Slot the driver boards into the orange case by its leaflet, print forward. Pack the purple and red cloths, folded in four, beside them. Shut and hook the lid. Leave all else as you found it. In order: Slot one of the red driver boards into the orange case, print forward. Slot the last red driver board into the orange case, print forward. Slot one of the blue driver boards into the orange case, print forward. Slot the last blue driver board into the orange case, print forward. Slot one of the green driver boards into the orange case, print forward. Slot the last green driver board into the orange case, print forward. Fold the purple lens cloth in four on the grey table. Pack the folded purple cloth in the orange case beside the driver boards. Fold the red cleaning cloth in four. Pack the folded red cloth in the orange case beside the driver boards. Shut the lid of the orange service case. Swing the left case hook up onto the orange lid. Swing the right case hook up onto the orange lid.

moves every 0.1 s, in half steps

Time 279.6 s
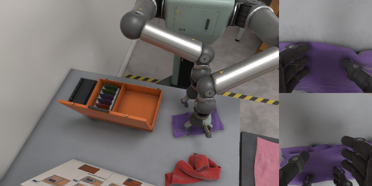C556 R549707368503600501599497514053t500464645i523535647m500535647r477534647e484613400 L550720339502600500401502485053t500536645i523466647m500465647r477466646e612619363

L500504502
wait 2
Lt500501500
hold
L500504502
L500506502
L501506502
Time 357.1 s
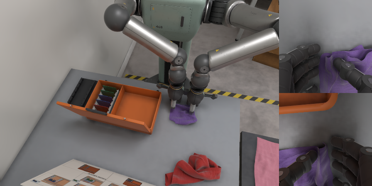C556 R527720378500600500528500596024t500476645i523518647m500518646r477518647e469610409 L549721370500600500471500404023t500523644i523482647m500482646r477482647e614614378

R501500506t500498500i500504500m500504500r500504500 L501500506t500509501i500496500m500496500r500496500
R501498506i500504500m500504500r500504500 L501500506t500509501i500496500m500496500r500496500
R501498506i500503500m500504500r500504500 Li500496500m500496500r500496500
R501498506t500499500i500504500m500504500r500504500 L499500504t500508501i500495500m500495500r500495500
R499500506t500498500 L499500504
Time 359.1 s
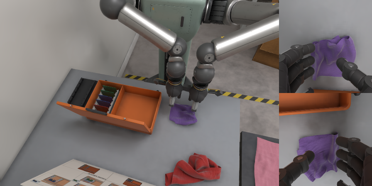C556 R523702371500600500529500596036t500472645i523526647m500526646r477526647e467599414 L548702362499600500471500404036t500528645i523474647m500474646r477474647e615604383

R485482476 L494482472e484488500
R491488486 L497490485
R495494495 L497494495
hold
hold
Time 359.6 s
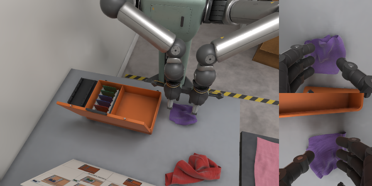C556 R521699367500600500529500596036t500472645i523526647m500526646r477526647e467599414 L548700357499600500471500404036t500528645i523474647m500474646r477474647e613603383

R500508500500498500500t500501500i500499500r500499500 L498506500t500499500i500501500m500501500r500501500
R499516496500496500500m500499500 L499514498
R498526491500494500500 L497524495
R498532489500492500500 L496530493
R498534491502492500500 L494532492502500499500
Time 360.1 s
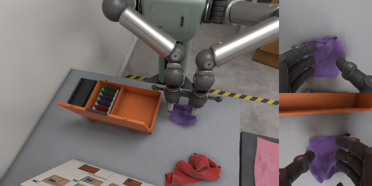C556 R521705365500600500524500597034t500473645i523525646m500525646r477525647e469602412 L547705356500600500471500404035t500527645i523475647m500475646r477475647e611605381

R498534491502492500500 L494530492
R498534489500492500500 L496530493
R498534491500492500500 L495530495
R497528493500494500500 L495524495
R499520496500496500500 L497516497
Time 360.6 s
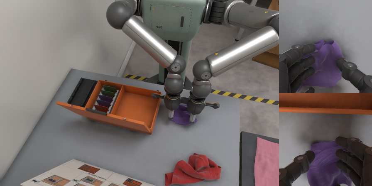C556 R521714362500600502517498598034t500473645i523525646m500525646r477525647e472608409 L546713353500600501471501404034t500527645i523475647m500475646r477475647e608610378

R499508498 L498508500
hold
hold
hold
R500502502498498500500 L500502502
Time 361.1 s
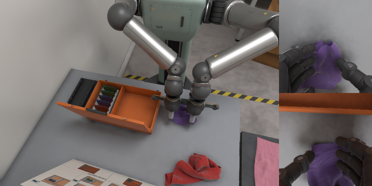C556 R521715361500600502517498599034t500473645i523525646m500525646r477525647e472609409 L546714353500600501471501404034t500527645i523475647m500475646r477475647e608611377

R500508502 L500508502
R499512504500496500500 L500514502
R499512504500494500500 L499516504
R499512504500494500500 L499516504
R501514504500494500500 L499514504
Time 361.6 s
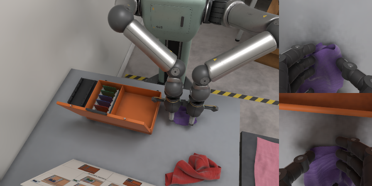C556 R521719361500600502512498599034t500473645i523525646m500525646r477525647e472611408 L546719353500600501471501404034t500527645i523475647m500475646r477475647e608613376

R500512502e499518494 L500512502e502522492
R500508502500496500500e496520493 L500510502e504524493
L500506502e503516495
hold
hold
hold
